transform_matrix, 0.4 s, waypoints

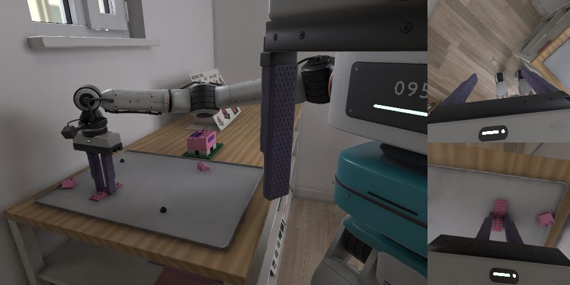R 542 -539 17, 0 0 -100, 62 -78 0, 31. L 428 104 263, 0 0 -100, 0 -100 0, 128. Base. Camera 582 201 386, -44 -83 -34, -88 48 -3
right matrix: 0.785 0.620 0.000 0.542 0.620 -0.785 0.000 -0.539 0.000 0.000 -1.000 0.017; gripper: 0.031
left matrix: 1.000 0.000 0.001 0.428 0.000 -1.000 0.000 0.104 0.001 0.000 -1.000 0.263; gripper: 0.128
base: 0.000 0.000 0.000

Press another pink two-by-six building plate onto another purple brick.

right matrix: 0.784 0.621 -0.001 0.493 0.621 -0.784 -0.003 -0.560 -0.002 0.002 -1.000 0.035; gripper: 0.021
